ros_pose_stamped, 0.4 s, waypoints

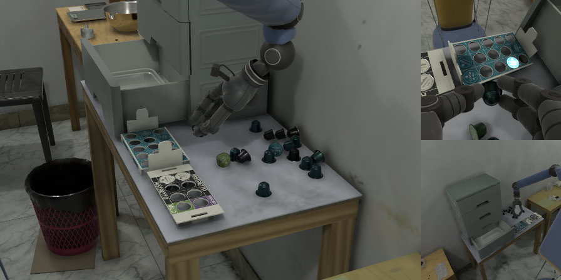R 718 -211 93, -49 45 -75, 51 84 18, 18, tips 0 -21 176, 15 18 177, -15 22 178. Base. Camera 224 -1342 695, 37 81 -46, 91 -42 0
pose: {position: {x: 0.7178, y: -0.2105, z: 0.0928}, orientation: {x: -0.220, y: -0.908, z: -0.172, w: 0.311}}
gripper: {position: 0.0184}
thumb: {thumb_x: 0.0000, thumb_y: -0.0211, thumb_z: 0.1761}
index: {index_x: 0.0152, index_y: 0.0180, index_z: 0.1771}
middle: {middle_x: -0.0152, middle_y: 0.0217, middle_z: 0.1784}
base: {forward: 0.0000, left: 0.0000, turn_left: 0.000}

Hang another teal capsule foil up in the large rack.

pose: {position: {x: 0.6410, y: -0.1196, z: 0.0937}, orientation: {x: -0.180, y: -0.800, z: -0.286, w: 0.495}}
gripper: {position: 0.0040}
thumb: {thumb_x: 0.0000, thumb_y: -0.0174, thumb_z: 0.1752}
index: {index_x: 0.0152, index_y: 0.0182, index_z: 0.1772}
middle: {middle_x: -0.0152, middle_y: 0.0165, middle_z: 0.1773}
